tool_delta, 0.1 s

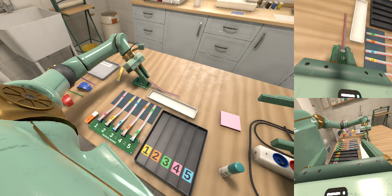R 275 225 132, -93 7 36, 36 0 93, 110. L -7 407 484, 60 73 -34, -50 1 -86, 16. Camera 1261, 0 77 64, 100 0 0

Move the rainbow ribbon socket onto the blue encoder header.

R500500500500500500500 L478501478500500500484
